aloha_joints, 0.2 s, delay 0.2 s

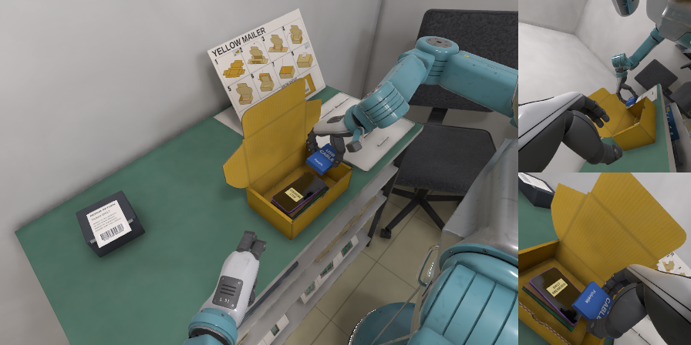R joints 104 16 -84 117 56 -102 97, 483 -9 925, 1 0 -100, 100 -3 1, 49, tips 15 14 124, 21 78 125, 4 79 125. L joints 5 41 47 121 118 -86 -43, 384 330 970, 32 -55 -77, -39 66 -64, 46, tips 15 -16 125, 22 -77 125, 4 -77 125. Torso joints 190. Base. Camera 181 480 1471, 52 -45 -73, -71 -71 -6
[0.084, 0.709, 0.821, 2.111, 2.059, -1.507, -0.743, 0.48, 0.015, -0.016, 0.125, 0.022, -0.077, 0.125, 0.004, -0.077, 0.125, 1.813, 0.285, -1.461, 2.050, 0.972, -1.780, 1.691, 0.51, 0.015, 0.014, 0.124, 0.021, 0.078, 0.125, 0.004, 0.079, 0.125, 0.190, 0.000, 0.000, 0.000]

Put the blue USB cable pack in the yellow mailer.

[0.084, 0.710, 0.818, 2.121, 2.056, -1.501, -0.735, 0.48, 0.015, -0.016, 0.124, 0.022, -0.077, 0.125, 0.004, -0.078, 0.126, 1.812, 0.295, -1.460, 2.058, 0.972, -1.778, 1.690, 0.36, 0.016, 0.030, 0.122, 0.021, 0.068, 0.124, 0.004, 0.072, 0.124, 0.190, 0.001, 0.066, -0.001]
